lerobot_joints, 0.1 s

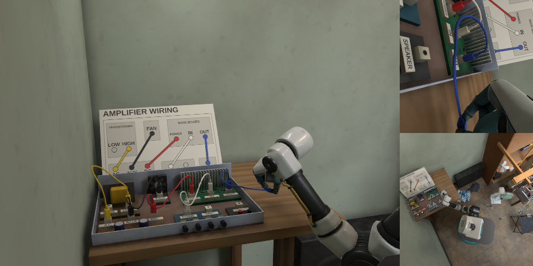R joints 34 7 120 -26 -105 -11, 488 -364 47, -9 -47 -88, 97 -25 4, 2, tips 15 35 124, 16 58 125, 6 45 63, -10 42 56, -22 41 51. Torso joints 188. Base. Camera 212 558 440, 48 -85 -22, -87 -49 -2
{"j1.pos": 34.3, "j2.pos": 6.7, "j3.pos": 120.3, "j4.pos": -26.2, "j5.pos": -105.4, "j6.pos": -11.0, "grip.pos": 2, "thumb_x.pos": 14.9, "thumb_y.pos": 34.7, "thumb_z.pos": 124.0, "index_x.pos": 16.1, "index_y.pos": 57.5, "index_z.pos": 125.4, "middle_x.pos": 6.4, "middle_y.pos": 45.2, "middle_z.pos": 63.5, "ring_x.pos": -10.3, "ring_y.pos": 41.7, "ring_z.pos": 56.4, "little_x.pos": -21.8, "little_y.pos": 41.3, "little_z.pos": 51.4, "t1.pos": 187.9, "forward.pos": 0.0, "left.pos": 0.0, "turn_left.pos": 0.0}

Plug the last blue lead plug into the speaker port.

{"j1.pos": 32.5, "j2.pos": 20.7, "j3.pos": 125.2, "j4.pos": 0.3, "j5.pos": -108.0, "j6.pos": 2.3, "grip.pos": 0, "thumb_x.pos": 17.9, "thumb_y.pos": 54.2, "thumb_z.pos": 117.5, "index_x.pos": 19.0, "index_y.pos": 39.5, "index_z.pos": 117.9, "middle_x.pos": 6.3, "middle_y.pos": 45.2, "middle_z.pos": 63.3, "ring_x.pos": -10.4, "ring_y.pos": 42.7, "ring_z.pos": 55.9, "little_x.pos": -21.1, "little_y.pos": 40.7, "little_z.pos": 51.6, "t1.pos": 187.9, "forward.pos": 0.1, "left.pos": 0.0, "turn_left.pos": 0.0}
